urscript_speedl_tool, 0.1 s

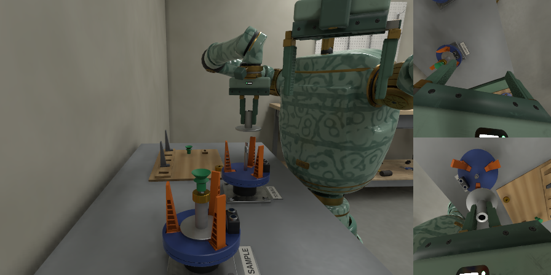R 122 123 713, 1 100 1, -97 1 24, 21. L 181 17 368, 0 100 0, 83 0 -56, 110. Base. Camera 330, 0 24 97, 100 0 0

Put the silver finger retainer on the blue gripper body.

speedl(in_tool([0.000, -0.004, 0.020, -0.01, -0.03, -0.07]), a=5) # right
rq_move(255) # right
speedl(in_tool([0.000, 0.000, 0.000, 0.00, 0.00, 0.00]), a=5) # left
rq_move(0) # left
set_base([0.000, 0.000, 0.00])
